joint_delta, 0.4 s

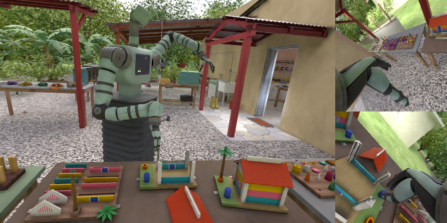R joints -2 23 -15 113 24 -118 117, 356 -333 867, 0 -2 -100, 49 -87 2, 18, tips 13 24 105, 18 54 106, 4 54 105. L joints -12 135 11 114 117 -42 49, 434 355 1231, 0 0 -100, -100 0 0, 81, tips 13 10 103, 18 -89 104, 3 -90 105. Torso joints 367. Base. Camera 679 -1042 1280, -35 90 -27, 92 38 6

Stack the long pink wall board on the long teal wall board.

R374616532525504657471501t500499500i500500500m500500500 L498501501500498502501500 B500500500
